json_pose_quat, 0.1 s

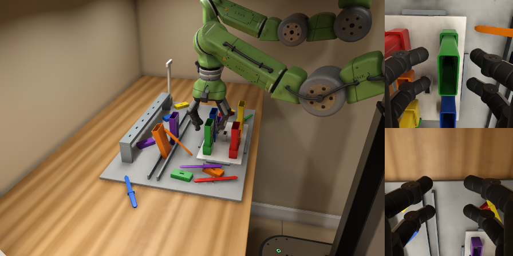R 508 -303 140, 0 0 -100, -100 0 0, 32, tips 18 -24 147, 18 24 146, -18 24 147, -18 -24 147. L 440 74 109, 0 0 -100, 100 -2 0, 43, tips 18 30 146, 18 -30 146, -18 -29 146, -18 29 146. Base. Camera 297 865 549, 21 -85 -49, -97 -24 0
{"right": {"position": [0.508, -0.303, 0.140], "rotation": [0.000, -0.707, 0.707, 0.001], "gripper": 0.032, "thumb": [0.018, -0.024, 0.147], "index": [0.018, 0.024, 0.146], "middle": [-0.018, 0.024, 0.147], "ring": [-0.018, -0.024, 0.147]}, "left": {"position": [0.440, 0.074, 0.109], "rotation": [0.002, -0.714, -0.701, 0.000], "gripper": 0.043, "thumb": [0.018, 0.030, 0.146], "index": [0.018, -0.030, 0.146], "middle": [-0.018, -0.029, 0.146], "ring": [-0.018, 0.029, 0.146]}, "base": [0.000, 0.000, 0.000]}

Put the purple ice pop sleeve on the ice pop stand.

{"right": {"position": [0.508, -0.303, 0.139], "gripper": 0.033, "index": [0.018, 0.024, 0.147]}, "left": {"position": [0.444, 0.073, 0.116], "middle": [-0.018, -0.030, 0.146], "ring": [-0.018, 0.030, 0.146]}}
